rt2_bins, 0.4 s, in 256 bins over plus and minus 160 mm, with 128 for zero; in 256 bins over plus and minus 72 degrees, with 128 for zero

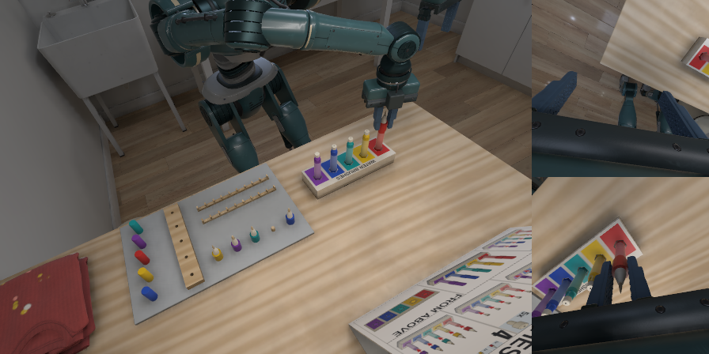R 509 51 123, 0 1 -100, 58 81 0, 20. L 463 278 244, 0 0 -100, 0 -100 0, 110. Base. Camera 829 -492 640, -57 32 -75, 62 77 -14

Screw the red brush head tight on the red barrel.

0 128 128 128 128 128 56 222 128 128 128 128 128 128 0 128 128 128
